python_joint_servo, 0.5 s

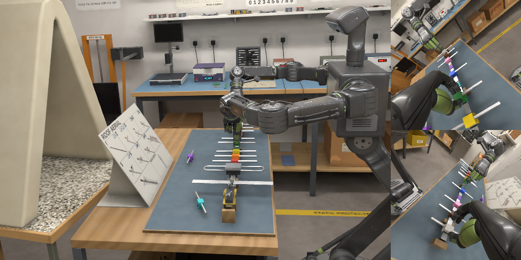R joints 77 63 -74 79 120 -83 -75, 471 -328 105, -2 1 -100, 1 100 1, 28, tips 15 25 124, 23 68 125, 6 68 125, -10 40 66, -21 39 60. L joints 86 26 -90 89 106 -56 -34, 472 -15 95, 0 0 -100, 0 100 0, 14, tips 15 -33 124, 23 -62 125, 6 -62 125, -10 -43 56, -22 -42 50. Torso joints 404. Base. Camera 379 1609 683, 15 -94 -31, -99 -14 -5
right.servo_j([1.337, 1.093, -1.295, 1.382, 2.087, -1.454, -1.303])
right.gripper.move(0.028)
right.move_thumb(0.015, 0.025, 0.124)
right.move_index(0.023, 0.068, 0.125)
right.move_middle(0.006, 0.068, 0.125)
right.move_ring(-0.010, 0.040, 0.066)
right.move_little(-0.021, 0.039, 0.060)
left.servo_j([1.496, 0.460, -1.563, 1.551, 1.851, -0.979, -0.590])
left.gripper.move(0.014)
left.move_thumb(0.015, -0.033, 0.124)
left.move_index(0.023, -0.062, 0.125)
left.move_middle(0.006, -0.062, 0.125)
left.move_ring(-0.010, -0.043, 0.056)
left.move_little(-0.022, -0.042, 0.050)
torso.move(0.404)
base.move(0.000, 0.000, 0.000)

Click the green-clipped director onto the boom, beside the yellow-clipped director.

right.move_index(0.024, 0.068, 0.125)
right.move_middle(0.006, 0.069, 0.125)
left.servo_j([1.487, 0.457, -1.569, 1.549, 1.840, -0.976, -0.600])
left.gripper.move(0.000)
left.move_thumb(0.017, -0.058, 0.114)
left.move_index(0.021, -0.049, 0.120)
left.move_middle(0.006, -0.050, 0.120)
left.move_ring(-0.011, -0.042, 0.056)
left.move_little(-0.021, -0.041, 0.051)
